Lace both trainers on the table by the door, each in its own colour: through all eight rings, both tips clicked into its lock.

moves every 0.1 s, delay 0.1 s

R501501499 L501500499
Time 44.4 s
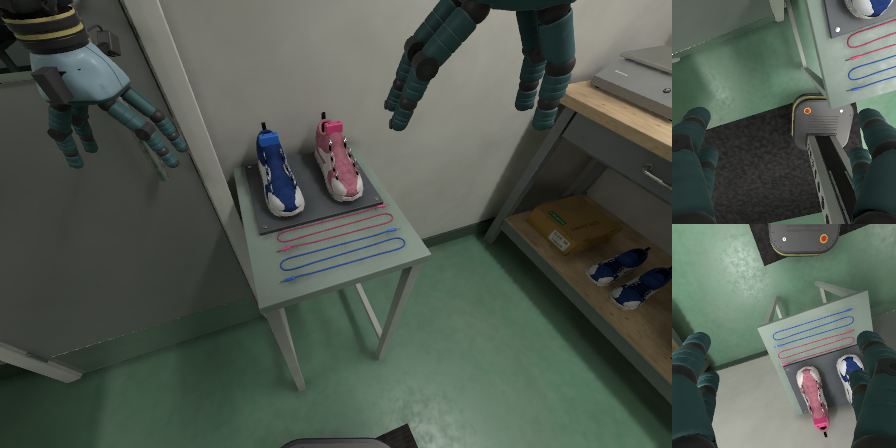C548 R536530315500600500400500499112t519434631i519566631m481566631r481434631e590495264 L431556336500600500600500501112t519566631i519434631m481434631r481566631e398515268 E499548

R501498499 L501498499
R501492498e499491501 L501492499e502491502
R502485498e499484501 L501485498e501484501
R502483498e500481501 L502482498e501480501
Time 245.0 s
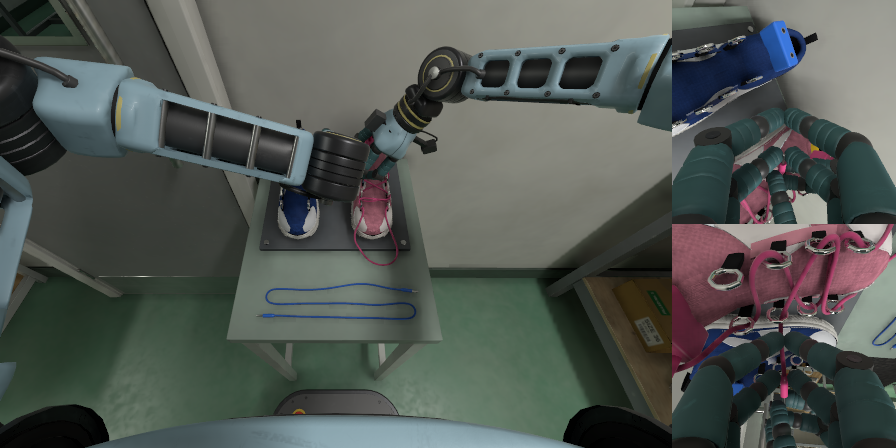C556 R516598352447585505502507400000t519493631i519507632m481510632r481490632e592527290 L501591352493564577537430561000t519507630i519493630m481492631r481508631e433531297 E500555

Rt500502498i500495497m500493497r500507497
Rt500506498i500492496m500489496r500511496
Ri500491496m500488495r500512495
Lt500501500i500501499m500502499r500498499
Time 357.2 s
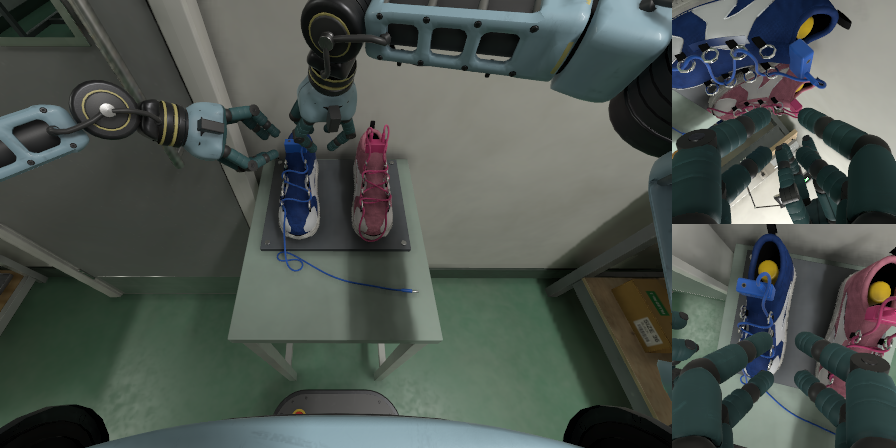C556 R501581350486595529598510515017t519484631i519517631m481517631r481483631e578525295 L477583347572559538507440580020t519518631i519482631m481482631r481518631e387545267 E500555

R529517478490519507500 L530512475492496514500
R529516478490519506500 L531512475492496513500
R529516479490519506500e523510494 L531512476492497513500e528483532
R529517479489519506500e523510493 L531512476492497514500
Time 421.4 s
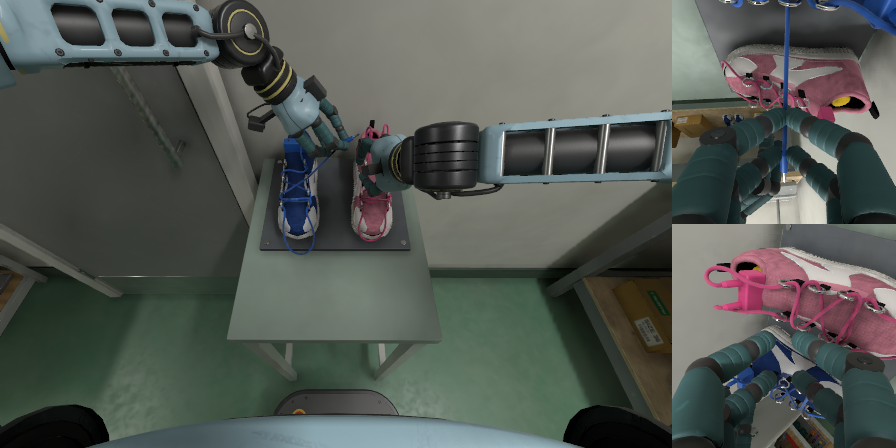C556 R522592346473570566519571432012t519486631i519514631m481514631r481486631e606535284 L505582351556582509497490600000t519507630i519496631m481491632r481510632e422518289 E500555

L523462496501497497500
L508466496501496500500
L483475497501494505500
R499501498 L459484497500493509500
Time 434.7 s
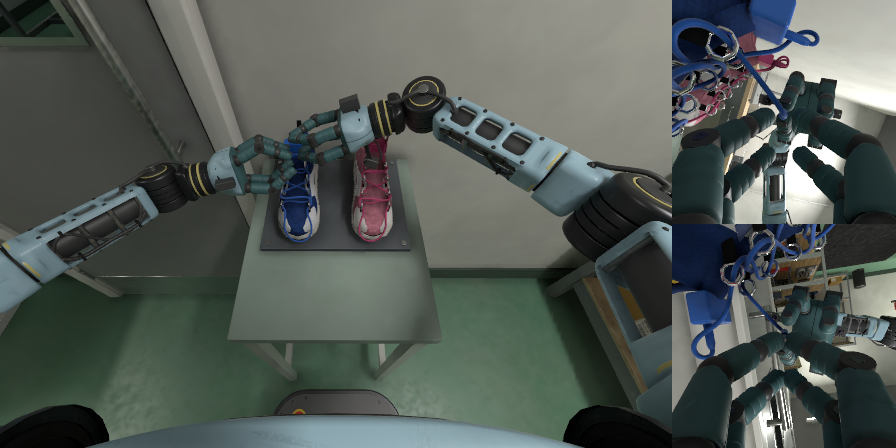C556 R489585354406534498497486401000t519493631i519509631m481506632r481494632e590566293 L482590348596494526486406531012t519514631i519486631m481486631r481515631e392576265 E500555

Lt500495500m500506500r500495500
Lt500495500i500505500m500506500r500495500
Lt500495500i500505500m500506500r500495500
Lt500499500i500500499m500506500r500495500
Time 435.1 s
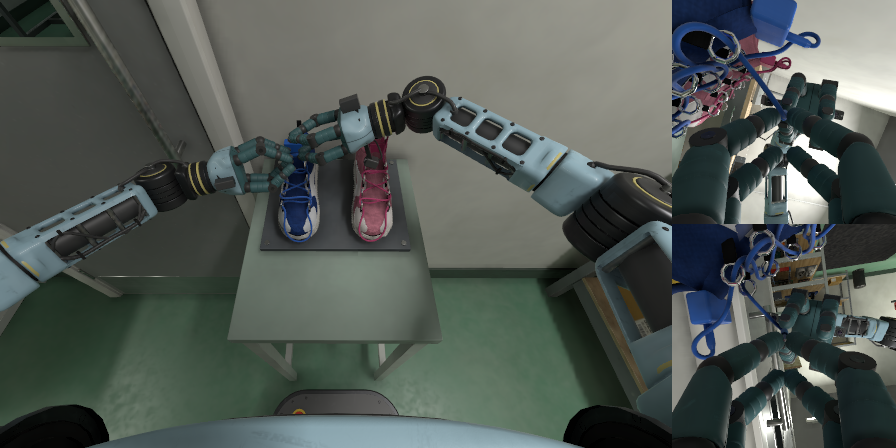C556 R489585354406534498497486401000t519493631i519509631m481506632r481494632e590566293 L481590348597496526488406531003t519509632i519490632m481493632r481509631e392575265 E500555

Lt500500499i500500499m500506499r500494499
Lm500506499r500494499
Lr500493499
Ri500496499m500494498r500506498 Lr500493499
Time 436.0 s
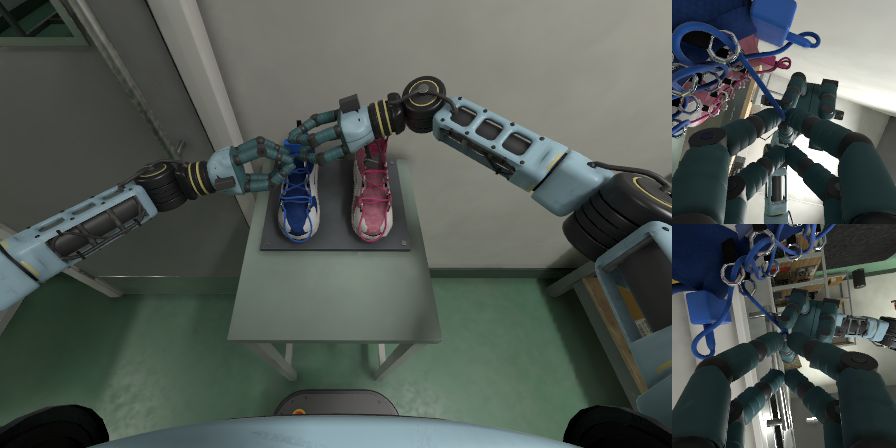C556 R489585354406534498497486401004t519491631i519511631m481508633r481492633e590566293 L481590348597496526488406531002t519508630i519490631m481495632r481507632e392575265 E500555

Rt500496500i500503500m500506499r500494499
hold
Ri500499500m500501499r500499499
hold
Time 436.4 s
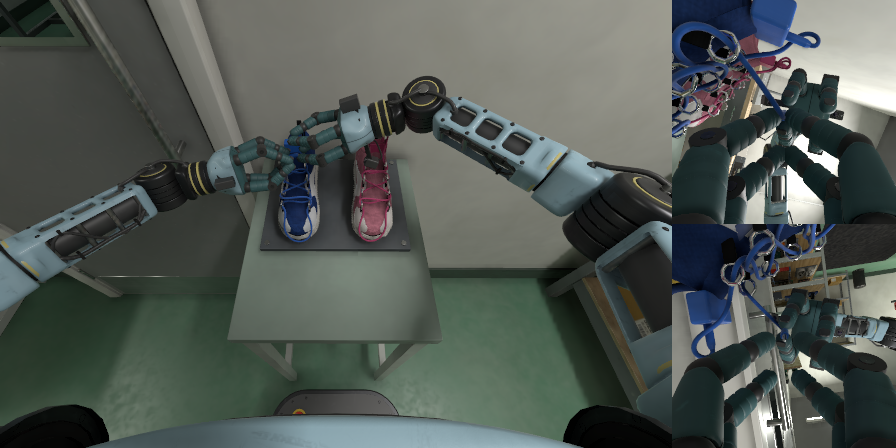C556 R489585354406534498497486401012t519486631i519514631m481514631r481486631e590566293 L481590348597496526488406531002t519508630i519490631m481495632r481507632e392575265 E500555

R502500497
R504500497
R508499498 L501500498501501501500
R512498498502500499500 L502500499503502504500
R515497498504500499500 L503499499505504508500
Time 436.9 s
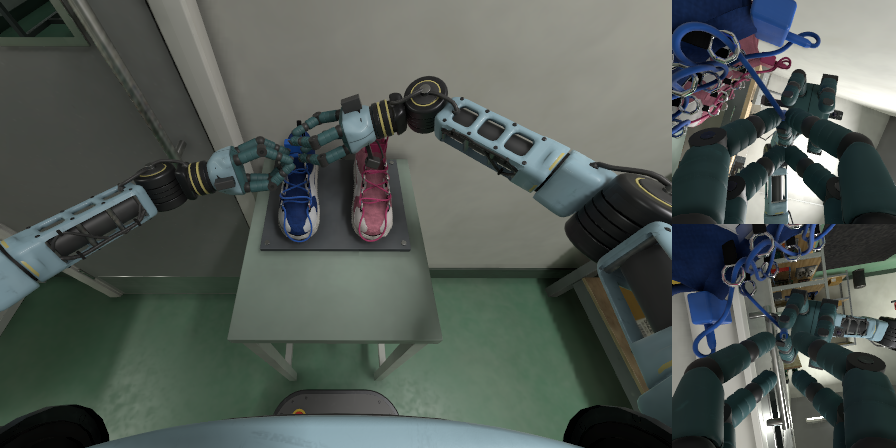C556 R491585354406534498497486401012t519486631i519514631m481514631r481486631e592565292 L482590348597496525488406531001t519508630i519490631m481495632r481507632e392575266 E500555

R515496498509501497500 L503498499508507512500
R513495497515501495500 L504497500510509515500
R511494498519501493500 L504497500512510517500
R508493498521501493500 L505497500512510517500
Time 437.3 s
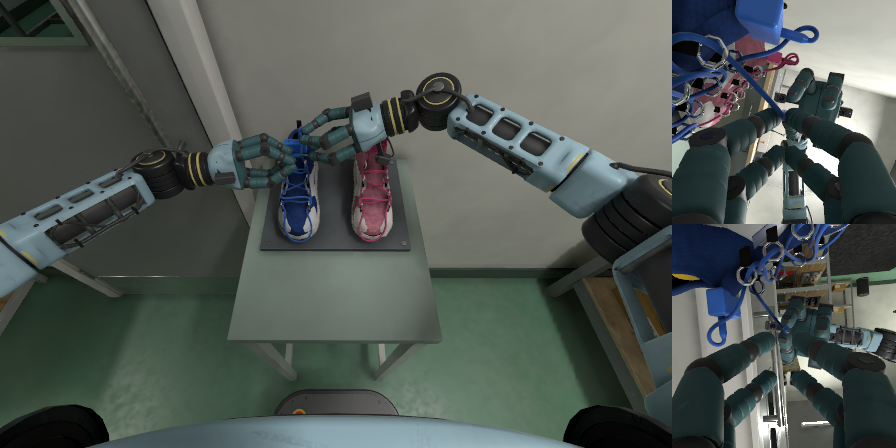C556 R495584354407538503496499400012t519486631i519514631m481514631r481486631e597563290 L483590349598508517504402522001t519508630i519490631m481495632r481507632e393571270 E500555

R506494498521501493500 L505497500512510518500
R505495498521502493500 L505497500512510518500
R505494498521502493500 L505497499512510518500
R505494498521502493500 L505497499512510518500
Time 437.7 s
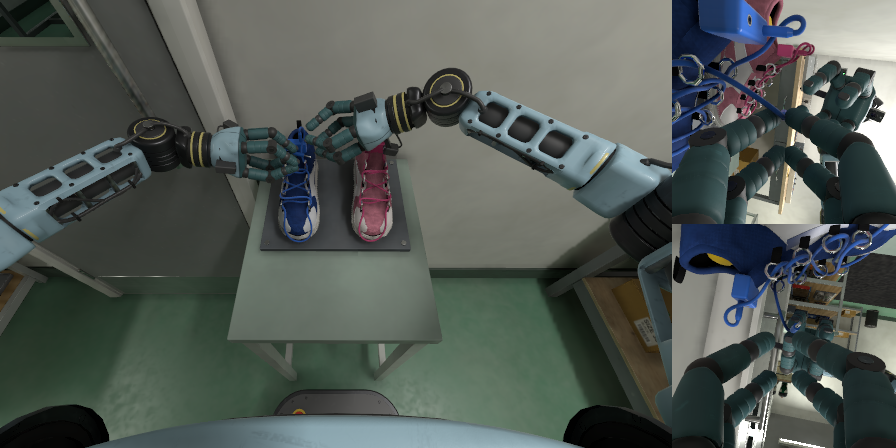C556 R497582354411543515495524403012t519486631i519514631m481514631r481486631e601560288 L484589349596527507527404505001t519508630i519490631m481495632r481507632e395565275 E500555

R504494498521501493500 L505496500512510517500
R504495498521501493500 L505497500512510517500e517482523
R504495498521502493500 L504496500512510518500e518482523
R504496497520502493500 L503496501512510518500e519483522
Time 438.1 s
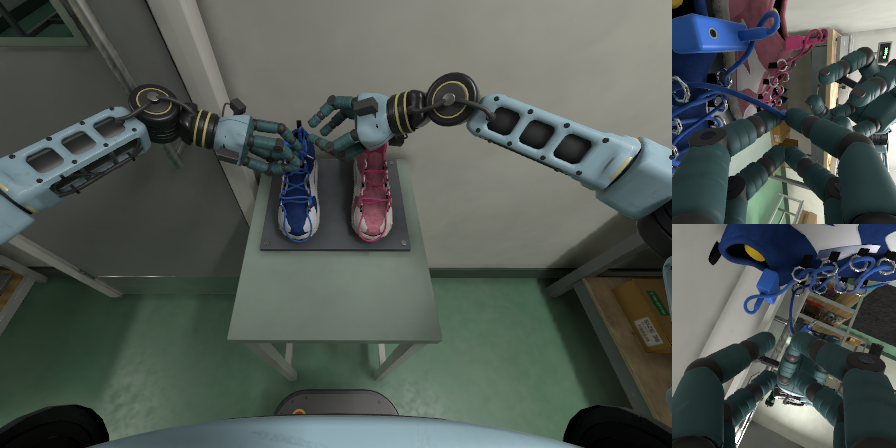C556 R499580355415545528497548413012t519486631i519514631m481514631r481486631e605556286 L486588349589546501545412487001t519508630i519490631m481495632r481507632e398558280 E500555

R503495497518501494500 L501496502512510518500e521486522
R502496497514501495500 L500497504512510518500e522486521
R501498497509500497500 L497496506512510518500e523485521
L493496508512510517500e522484519
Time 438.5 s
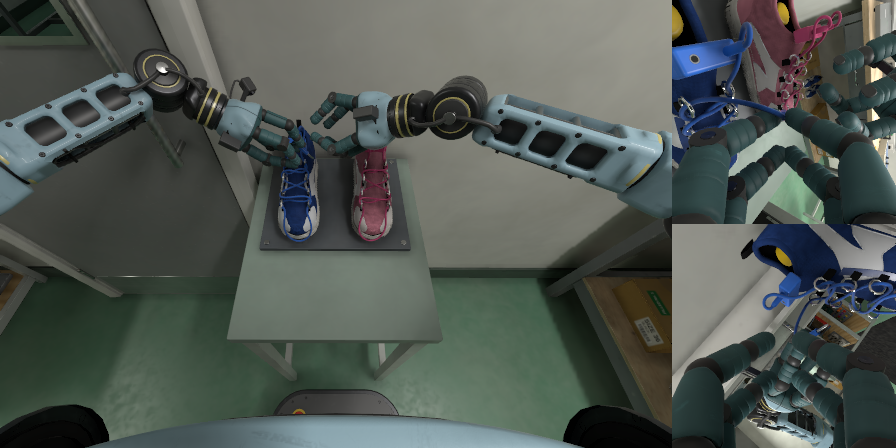C556 R500578355419544539499565424012t519486631i519514631m481514631r481486631e607552285 L486587351577564499560427469001t519508630i519490630m481495632r481507632e402552285 E500555

R500500497 L491496509512510517500
L490495510512510517500
L490495510512510518500
L490495510512510518500
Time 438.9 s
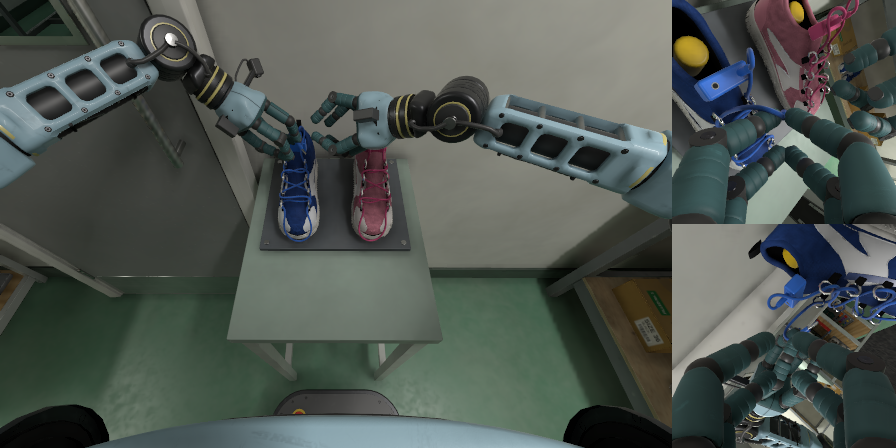C556 R500578355419543539500567426012t519486631i519514631m481514631r481486631e607552285 L483586354564577500568443453001t519508630i519490630m481495632r481507632e405548287 E500555

L490496509512510518500
L490496509512510518500
L491497510512510518500
L492497510512510517500
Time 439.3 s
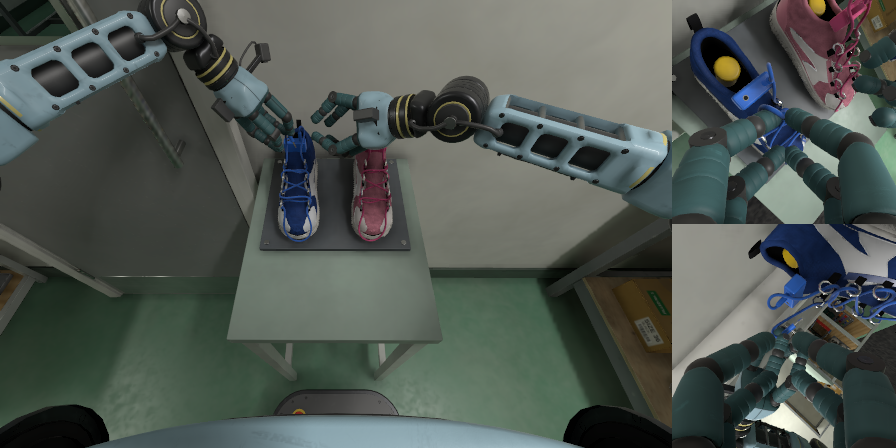C556 R500578355419543539500567426012t519486631i519514631m481514631r481486631e607552285 L479585359547588505571466438001t519508630i519490630m481495632r481507632e409542290 E500555

L495499510512510516500
L498502510511509515500
L501503509510507512500
L502504506507505509500
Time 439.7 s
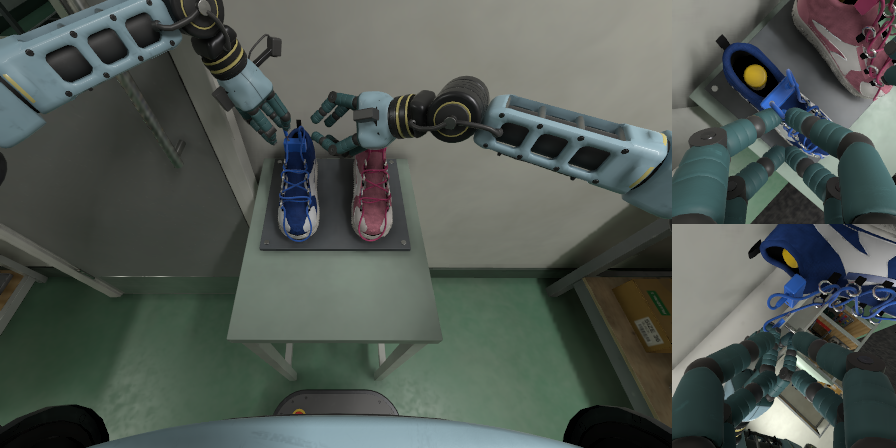C556 R500578355419543539500567426012t519486631i519514631m481514631r481486631e607552285 L476584364528595514566492425001t519508630i519491630m481495632r481507632e414538292 E500555

L502502503505503505500
L501501500
hold
hold
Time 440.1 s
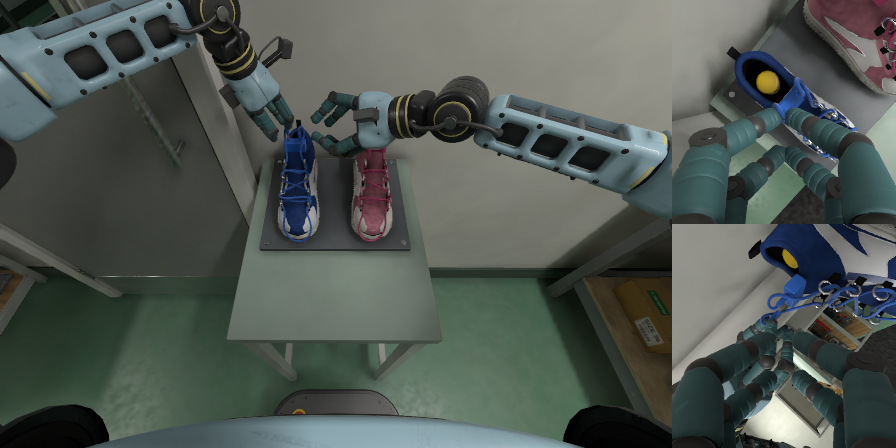C556 R500578355419543539500567426012t519486631i519514631m481514631r481486631e607552285 L477585366523596519564500423001t519508630i519491630m481495632r481507632e415537293 E500555

hold
hold
L499501497
R498501497
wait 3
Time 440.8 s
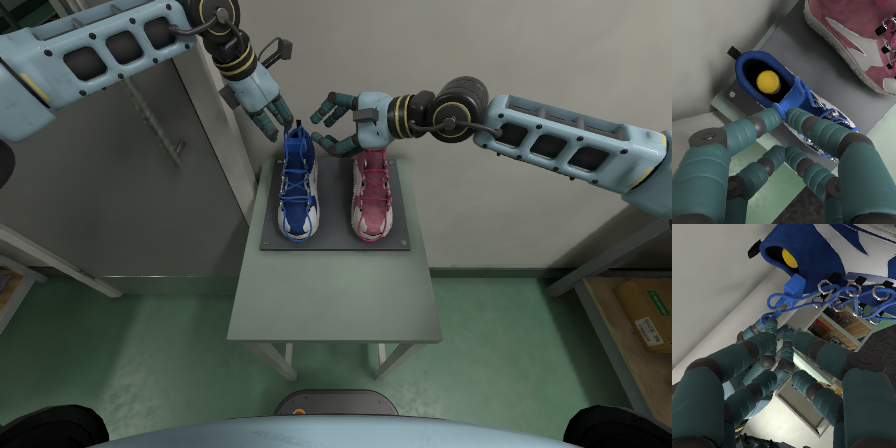C556 R500578355419543539500567426012t519486631i519514631m481514631r481486631e607552285 L476585366523596519564500423001t519508630i519491630m481495632r481507632e415537293 E500555

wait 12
L500501498
L500502498t500493497i500510496m500514493r500487494
L500503498501500500500r500486494
L500504497
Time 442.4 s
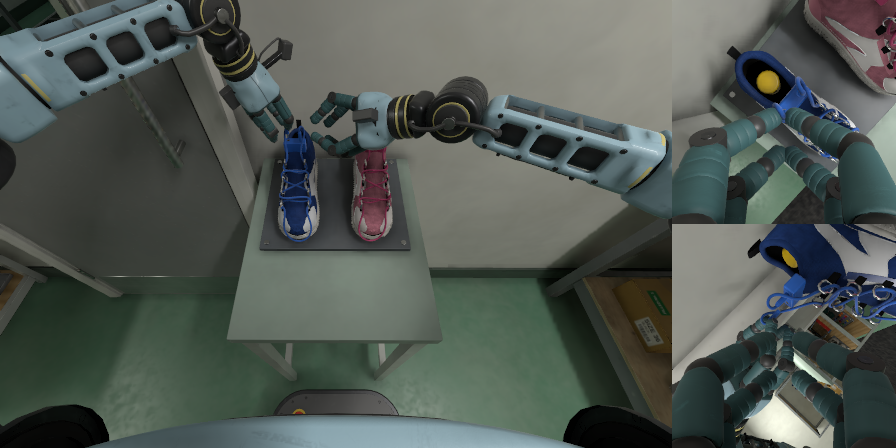C556 R500578355419543539500567426012t519486631i519514631m481514631r481486631e607552285 L476586366523596519564500423001t519508630i519491630m481496632r481507632e415537293 E500555

L500504497
L500504497r500486493
L499504498
hold
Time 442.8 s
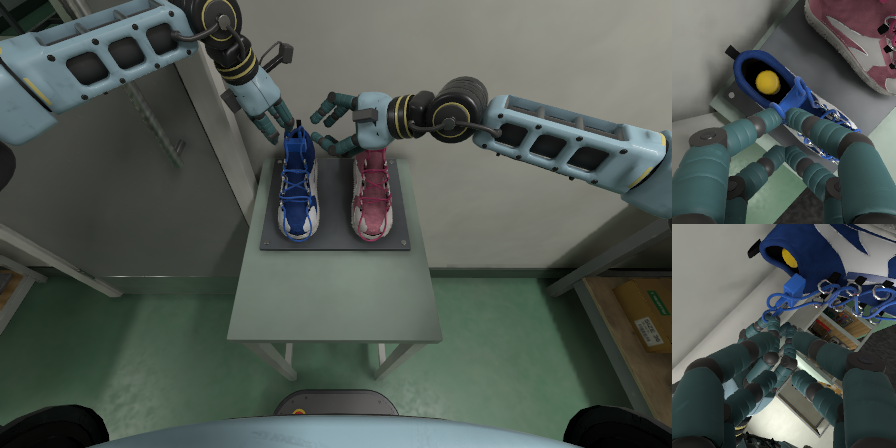C556 R500578355419543539500567426012t519486631i519514631m481514631r481486631e607552285 L477587366523595519564501423001t519508630i519491630m481495632r481507632e415538293 E500555

L499502498
hold
hold
hold
L500501498
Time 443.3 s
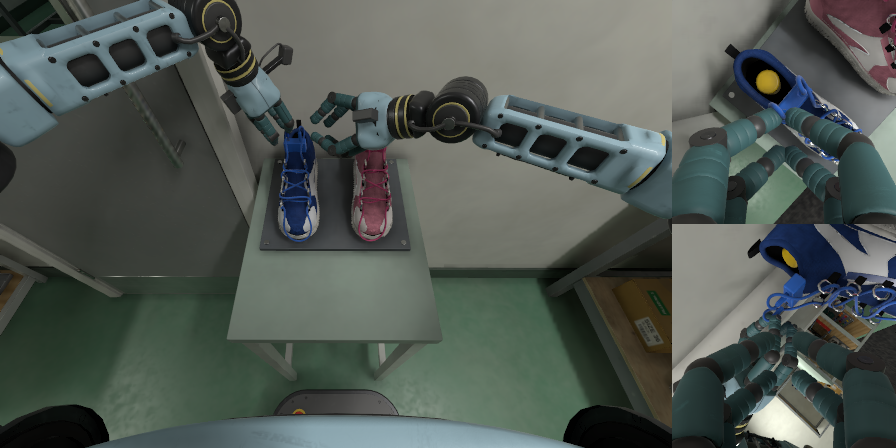C556 R500578355419543539500567426012t519486631i519514631m481514631r481486631e607552285 L476587366523595519564501423001t519508630i519491630m481495632r481507632e415538293 E500555

hold
L500502498t500489495i500515493m500519489r500482490
L500503497i500516492m500520488r500480489
L500505497m500521488
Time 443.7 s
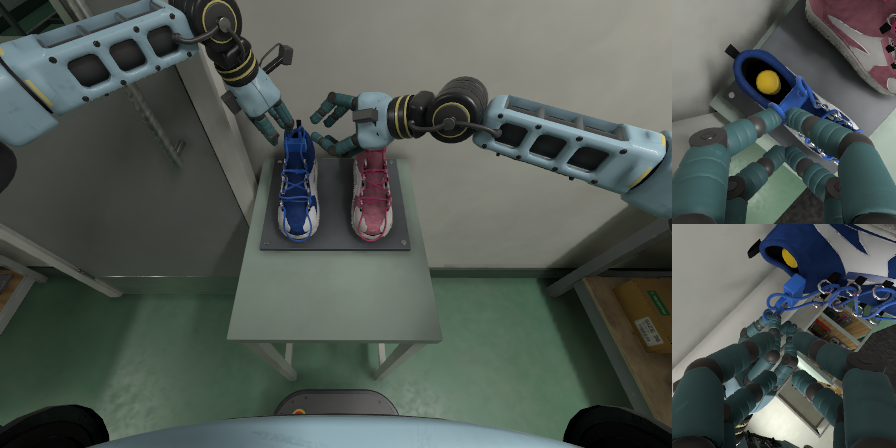C556 R500578355419543539500567426012t519486631i519514631m481514631r481486631e607552285 L476588366523595519564501423001t519508630i519491630m481496632r481506632e415538293 E500555

L500506497
L500507498
L500506498i500516492
Lt500489495
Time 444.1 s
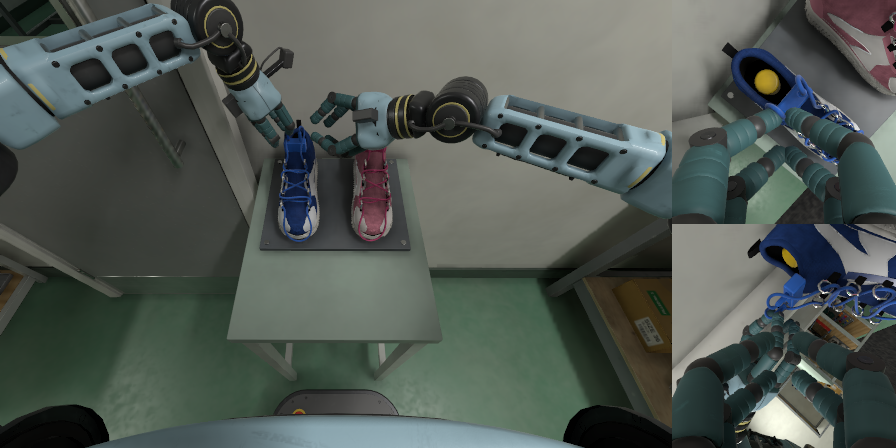C556 R500578355419543539500567426012t519486631i519514631m481514631r481486631e607552285 L477589366523595520564501423001t519508630i519491630m481496632r481506632e414539293 E500555

L499505498
hold
hold
hold
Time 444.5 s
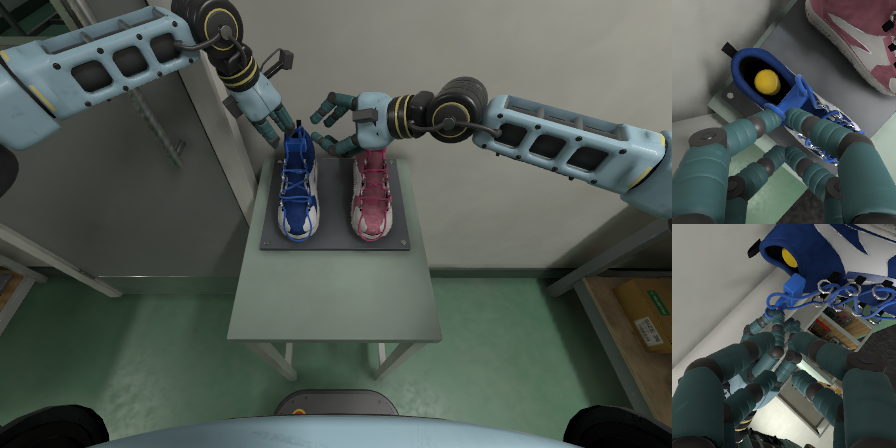C556 R500578355419543539500567426012t519486631i519514631m481514631r481486631e607552286 L477589366523595520564501423001t519508630i519491630m481496632r481506632e414539293 E500555

L500505498
L500507498
L500508498
L499509498
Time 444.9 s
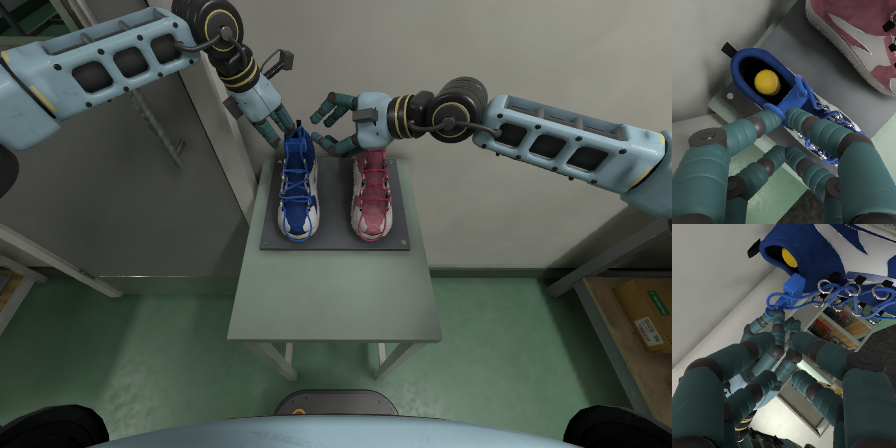C556 R500578355419543539500567426012t519486631i519514631m481514631r481486631e607552286 L477590366523595520564501423001t519508630i519491630m481496632r481506632e414539293 E500555

L499508498
L499508498
L500509498
hold
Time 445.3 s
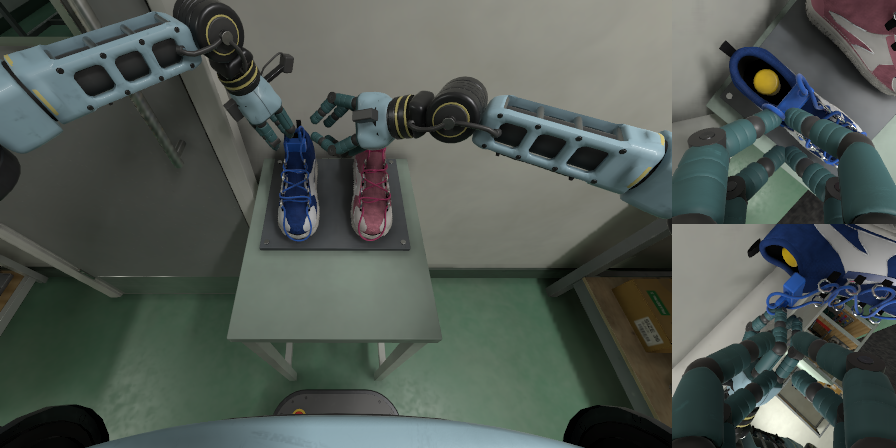C556 R500578355419543539500567426012t519486631i519514631m481514631r481486631e607553286 L477591366523595521564501423001t519507630i519491630m481496632r481506632e414540293 E500555

hold
L499504498
L499500498
L499498498
L499498498
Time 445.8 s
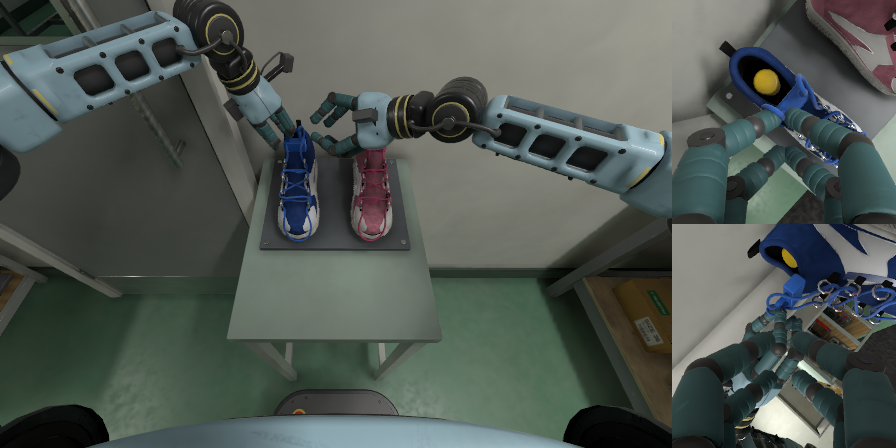C556 R500578355419543539500567426012t519486631i519514631m481514631r481486631e607552286 L476590366523595520564501423001t519507630i519490630m481496632r481506632e414539293 E500555

L499498498
hold
hold
hold
hold
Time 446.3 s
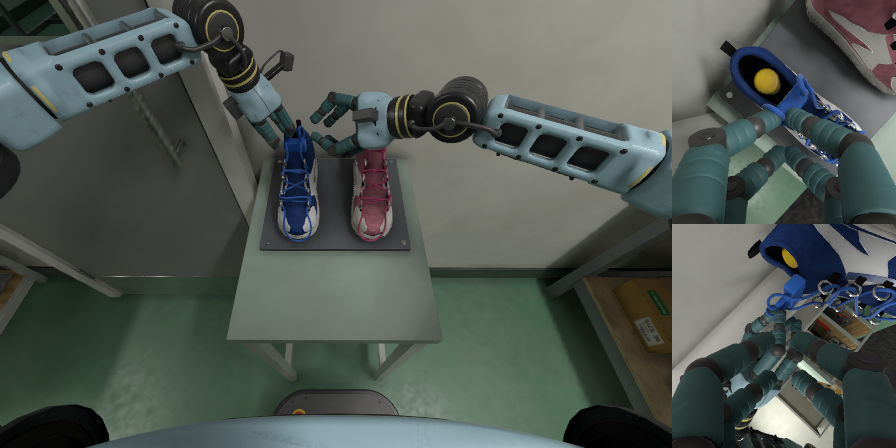C556 R500578355419543539500567426012t519486631i519514631m481514631r481486631e607552285 L477590366523596519564501423001t519508630i519491630m481496632r481506632e414539293 E500555

L500499497
L500498497
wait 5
Rt500491500i500509500m500509500r500491500 L500501497t500491496i500514493m500517490r500483491
L500502497t500501499i500503498m500503496r500496496
Lt500511501i500491501m500487499r500511499
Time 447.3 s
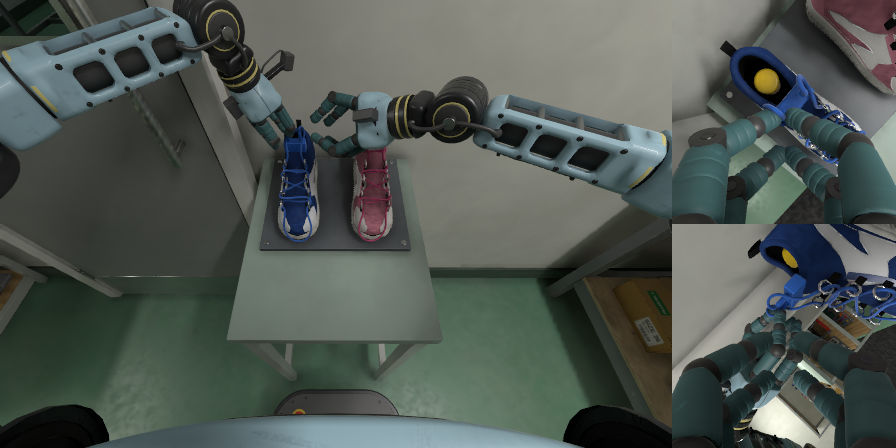C556 R500578355419543539500567426024t519480631i519519631m481520631r481481631e607552285 L477590366523595519564501423001t519508630i519491630m481495632r481507632e414539293 E500555

R500500497500501499500 Lt500515501i500486501m500482500r500517500
R503500496499501499500 L499498497t500514501i500485501m500484500
R506500495498501498500 L498494497t500507500i500491500r500510500
R510500494497502497500e499497501 L497488497i500494501
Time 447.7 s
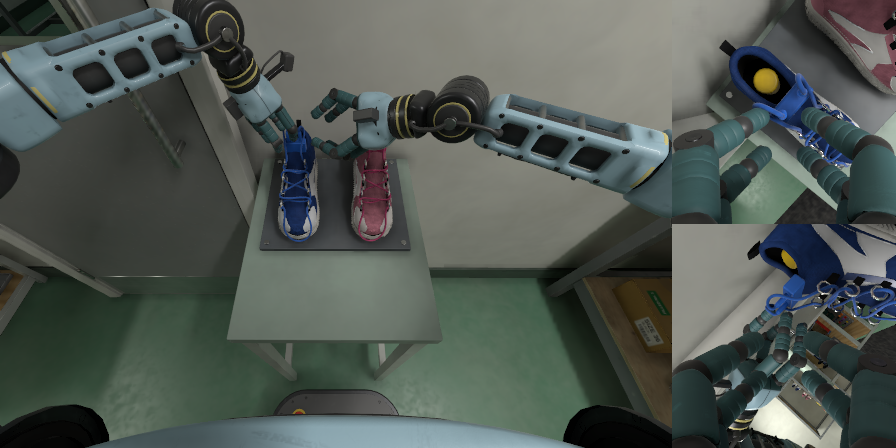C556 R501578354419544539500566425030t519477631i519523631m481523631r481477631e607552285 L477590365523595519564501423027t519522631i519480631m481480631r481521631e414539293 E500555

R513500493497502497500e500496500 L496484495i500496501m500498500
R515500492496502496500 L493478492
R516500491496502496500 L489473488500499500500i500501500
R516500492496502496500 L486473485498494499500
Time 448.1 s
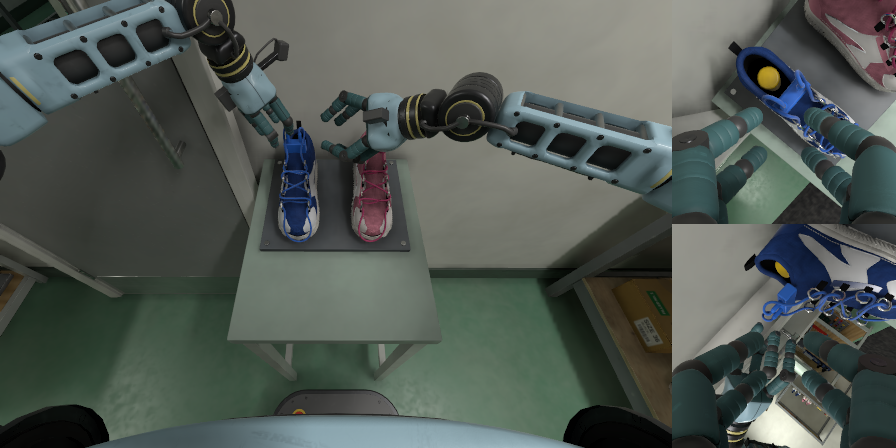C556 R506578353423550539501563422030t519477631i519523631m481523631r481477631e610550282 L474583364523595520564501423032t519523631i519475631m481478631r481523631e412536291 E500555

R516500492496502496500 L485477484496489497500
R516500493495502496500 L486485485494484496500
R515500492495502496500 L489492487492481495500
R515500493495502496500 L491497488492479495500
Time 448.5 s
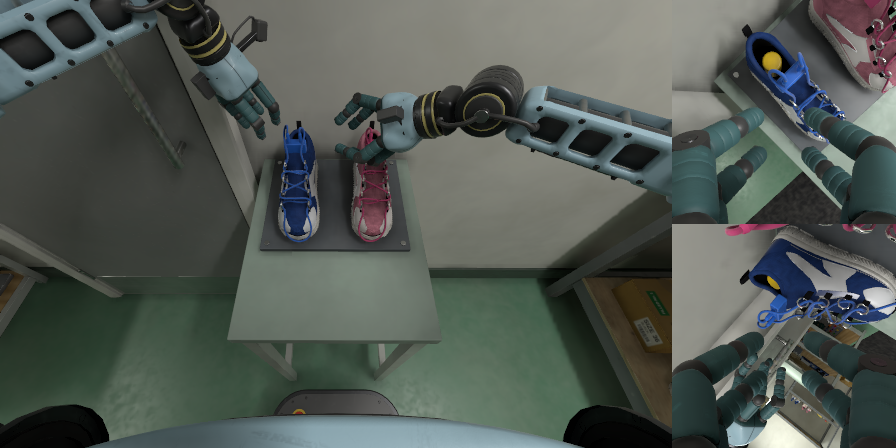C556 R511578351425554538501559419030t519477631i519523631m481523631r481477631e613549280 L470576360523595518574495433031t519523631i519477631m481477631r481523631e408535288 E500555

R516500493496501496500 L493499489492479495500
R516500493496501496500 L493501489492479496500
R516500492496502496500 L493501490492479495500
R516500492495502496500 L493502490492479495500
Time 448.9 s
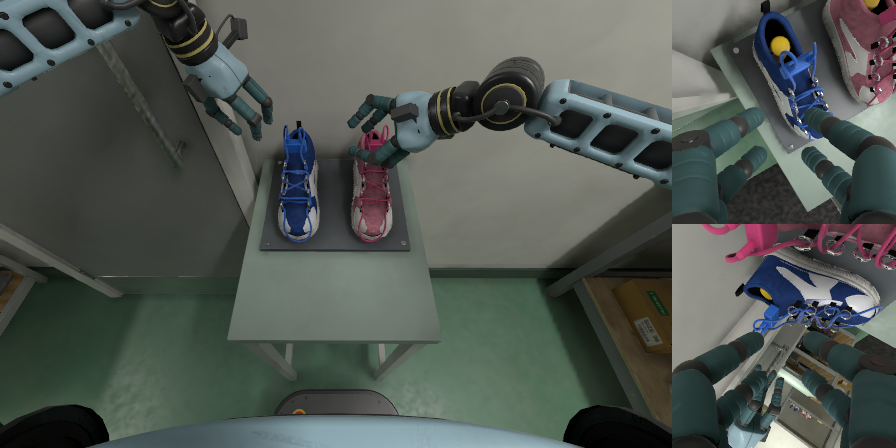C556 R518578349429560537502554416030t519477631i519523631m481523631r481477631e616547277 L467576356525596515589483458030t519523631i519477631m481477631r481523631e405535286 E500555

R516500492495502496500 L493502490493479495500
R515500493496502496500 L493502490493479495500
R516500493496502496500 L493501489492479495500e501500500
R516500493496502496500 L493501489492479495500
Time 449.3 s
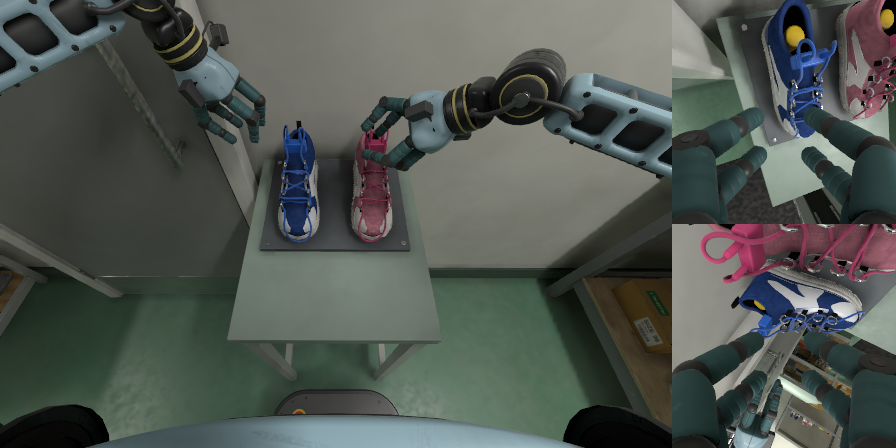C556 R523578347433565535503549413030t519477631i519523631m481523631r481477631e618546274 L465576353528595513595475484030t519523631i519477631m481477631r481523631e402535283 E500555

R516500493495501496500 L493501490492479496500
R516500493495501496500 L493501490492480496500
R516500493495502496500 L493502490492480495500
R516500493496502496500 L493502490492479495500
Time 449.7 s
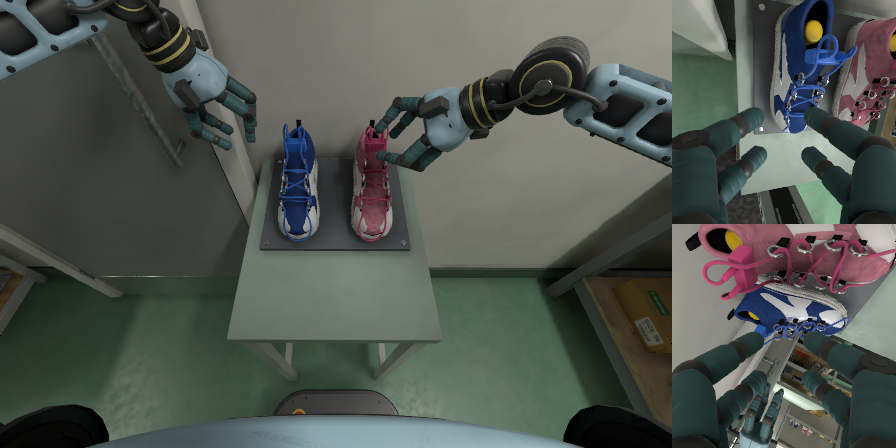C556 R529578345436570532503544410030t519477631i519523631m481523631r481477631e619545272 L462576351529595511595470507030t519523631i519477631m481477631r481523631e400534281 E500555

R516500493496502496500 L493502489493479495500
R516501493496502496500 L493501490493479495500
R516500493495502496500 L493501490492479495500
R516500493495502496500e497496504 L493502490492479495500
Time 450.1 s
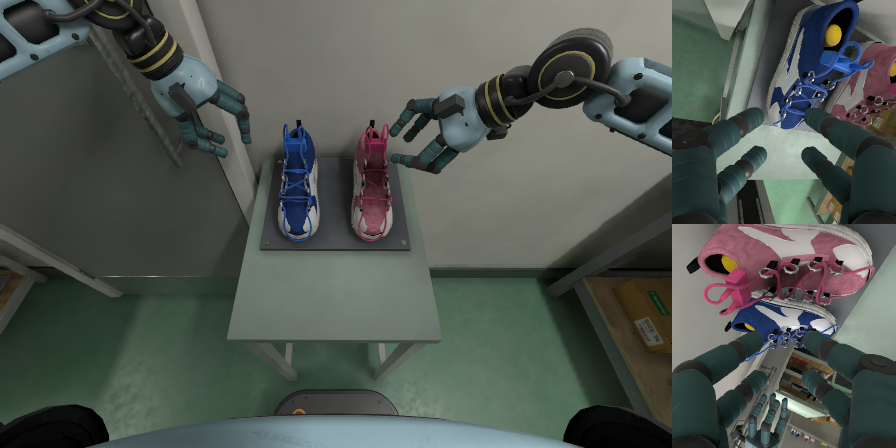C556 R535578343441575530503539408030t519477631i519523631m481523631r481477631e622544269 L460576347533594511586466537030t519523631i519477631m481477631r481523631e396535278 E500555

R515500493495502496500e498497503 L494502490492479495500
R516501493496502496500e497497504 L493502489492480495500
R516500492496501496500e497498504 L493501489492480495500
R516500492496501496500 L493501490493479496500
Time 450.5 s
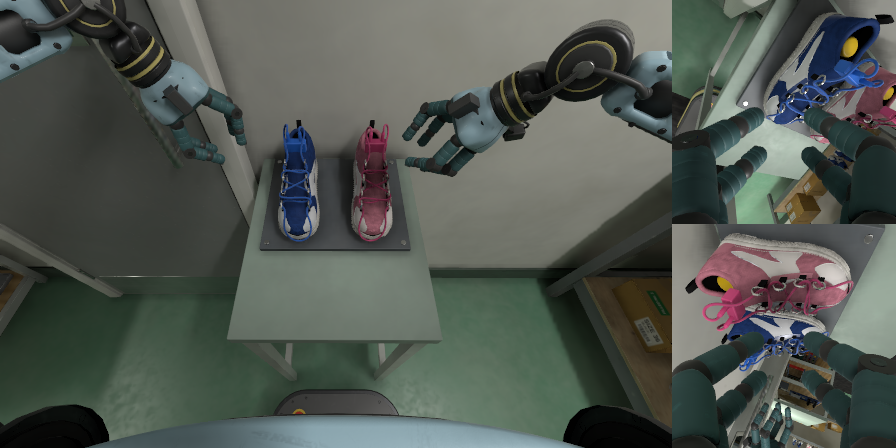C556 R541578341445579527502534406030t519477631i519523631m481523631r481477631e623543267 L458577344536593510572466561030t519523631i519477631m481477631r481523631e392536274 E500555

R516500493495502496500 L493501490493479496500
R516500493495502496500 L494501490492479495500
R516500493495502496500 L493502490492479495500
R516500493496502497500 L493502490492479495500
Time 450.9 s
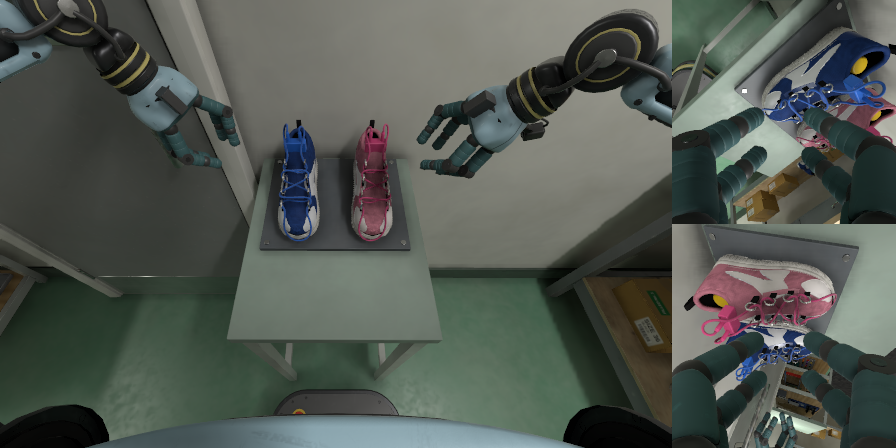C556 R547578339449583523502528404030t519477631i519523631m481523631r481477631e624542265 L455577341538592512551469580030t519523631i519477631m481477631r481523631e389537270 E500555

R516500493496502497500 L493502489492479495500
R516500493496502496500 L494501489492480495500e499499498
R516500493496502496500 L494501490493480495500
R516500494495502496500 L493501490493479495500
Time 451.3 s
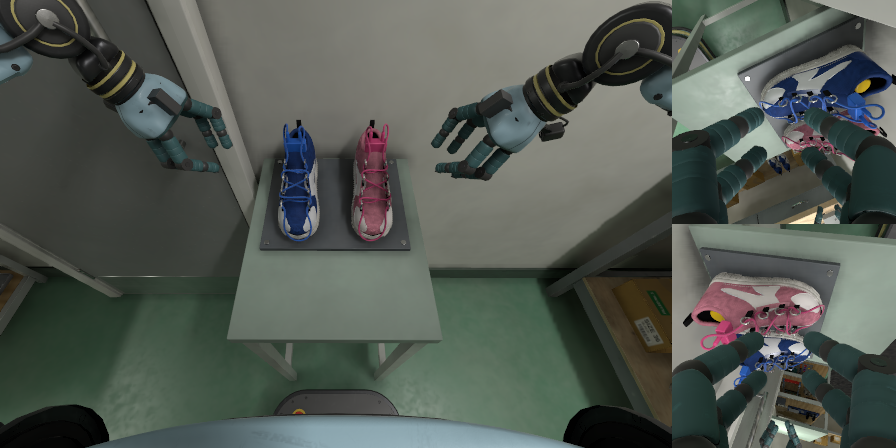C556 R552577337453586521501524403030t519477631i519523631m481523631r481477631e625542263 L453577339540591513530474591030t519523631i519477631m481477631r481523631e387538267 E500555

R516500494495501496500 L493502490493480495500
R514501494496501496500 L494501491493482496500
R511501494497501497500 L495501492494486497500
R507501496 L497501494496491498500
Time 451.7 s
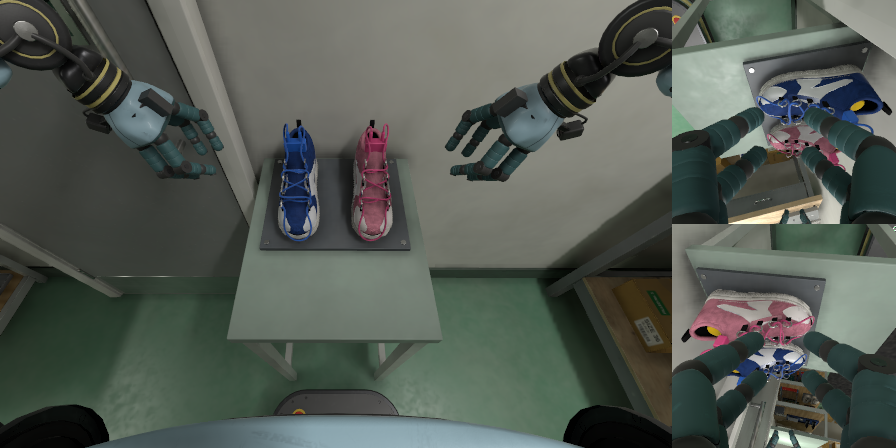C556 R557578335457589517500518402030t519477631i519523631m481523631r481477631e626542262 L451578336542589515505481598030t519523631i519477631m481477631r481523631e384538262 E500555

hold
R501500498
hold
hold
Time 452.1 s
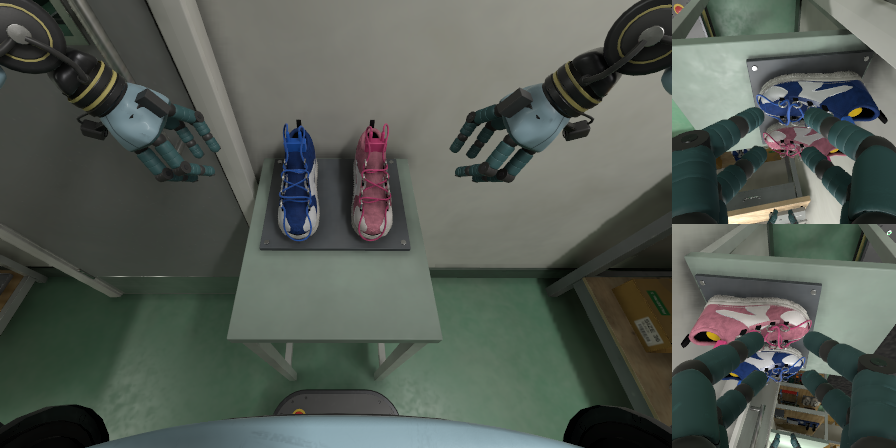C556 R558577335458589516500518402030t519477631i519523631m481523631r481477631e626542261 L451578335542589515501483599030t519523631i519477631m481477631r481523631e384539261 E500555

hold
hold
hold
hold
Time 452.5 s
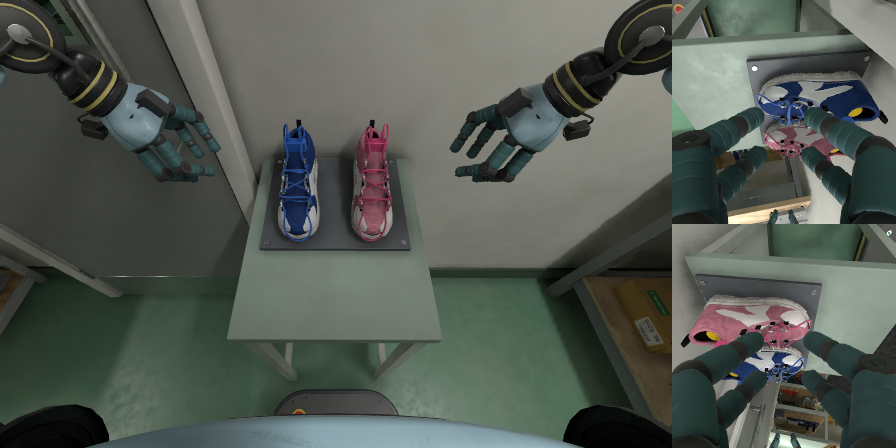C556 R558577335458589516500518402030t519477631i519523631m481523631r481477631e626542261 L451578335542589515501483599030t519523631i519477631m481477631r481523631e384539261 E500555

hold
hold
hold
hold
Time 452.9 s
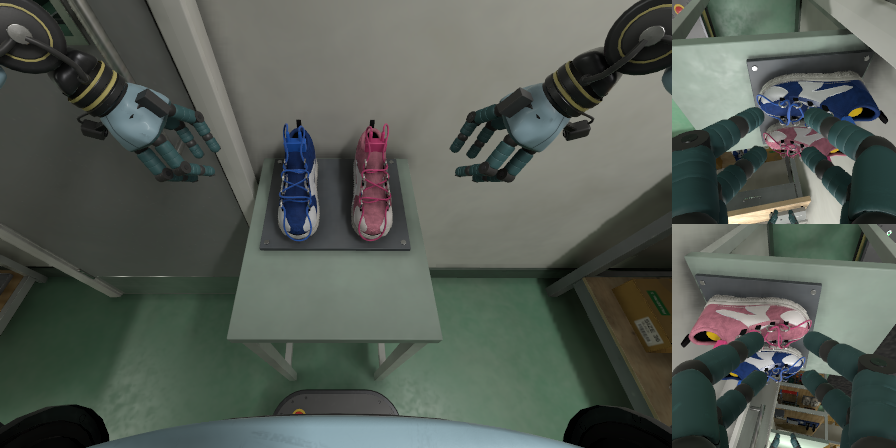C556 R558577335458589516500518402030t519477631i519523631m481523631r481477631e626542261 L451578335542589515501483599030t519523631i519477631m481477631r481523631e384539261 E500555

done
